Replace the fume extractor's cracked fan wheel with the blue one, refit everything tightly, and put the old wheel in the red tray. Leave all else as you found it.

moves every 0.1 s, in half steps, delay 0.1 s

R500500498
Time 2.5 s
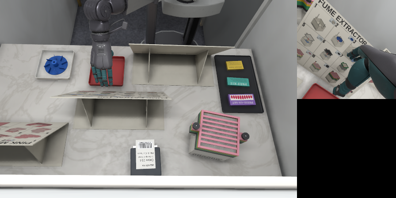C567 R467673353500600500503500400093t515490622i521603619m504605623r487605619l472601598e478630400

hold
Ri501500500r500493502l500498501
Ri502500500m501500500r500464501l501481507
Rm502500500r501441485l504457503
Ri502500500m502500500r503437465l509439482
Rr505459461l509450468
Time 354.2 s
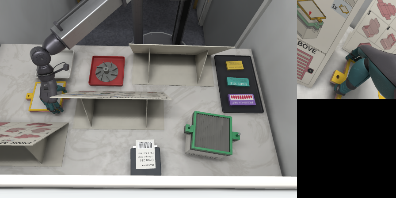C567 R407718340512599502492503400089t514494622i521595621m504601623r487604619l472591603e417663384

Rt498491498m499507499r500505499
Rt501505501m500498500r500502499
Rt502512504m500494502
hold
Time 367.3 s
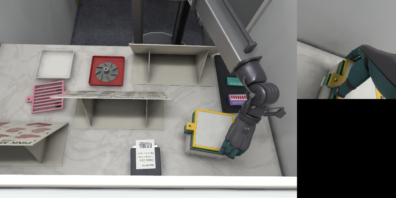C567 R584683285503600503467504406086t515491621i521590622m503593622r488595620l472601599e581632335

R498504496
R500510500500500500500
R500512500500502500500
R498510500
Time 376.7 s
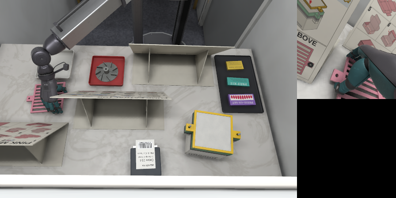C567 R405721341513599500492501400085t518500622i521600620m503601622r487604618l472601599e415666386

hold
hold
R500496500
R502492500500500502500
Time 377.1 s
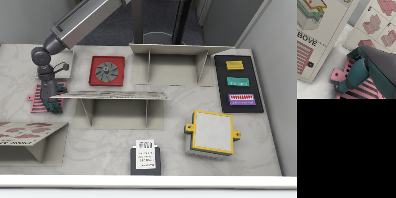C567 R405721341513599500492501400085t519502622i521601620m503602621r487605617l472601599e415666386

R502490498500500504500
R502486498500500504500
R502478498
R500474498500500502500
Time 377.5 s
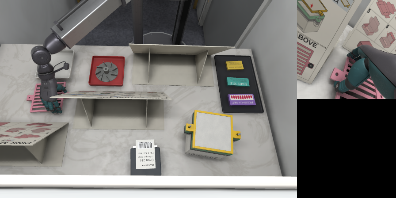C567 R405719341511599500492501400085t519502622i521602620m503602621r487605617l472601599e416664386

R500482498
hold
hold
hold
R502464500
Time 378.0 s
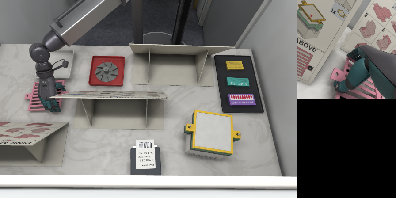C567 R405715341511599500492501400085t519502622i521602620m503602621r487605617l472601599e416661386

R502428500
R504404500
R506394500
R508390500500502500500
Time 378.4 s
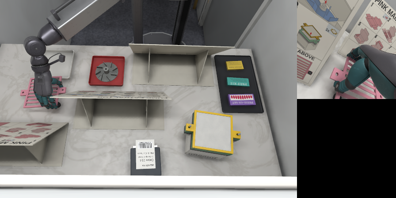C567 R406702341510599500492501400085t519502622i521602620m503602621r487605617l472601599e417650387

R512390500500504502500
R518392501502506502500
R524392501502506502500
R534396501500510502500
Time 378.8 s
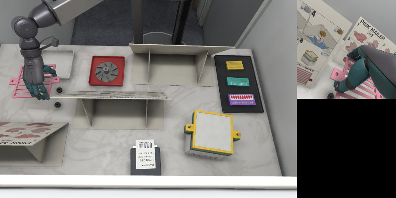C567 R408678342509600500489501401085t520502622i521602620m503602621r487605617l472601599e421629387

R548402502500512502500
R564416498502512504500
R578430491502512504500
R593446481502510502500
